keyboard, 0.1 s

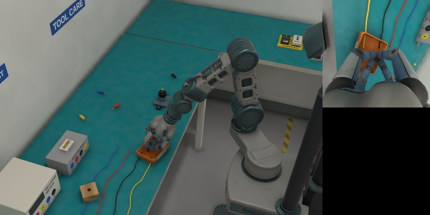R -42 1227 1185, -48 88 0, -54 -29 79, 9, tips 0 -13 157, 14 0 157, 0 16 158, -14 0 157. Camera 1275, 0 65 76, 100 0 0

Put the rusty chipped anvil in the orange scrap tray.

> z8 thumb 0 -3 0 index 3 0 0 middle 0 3 0 ring -3 0 0
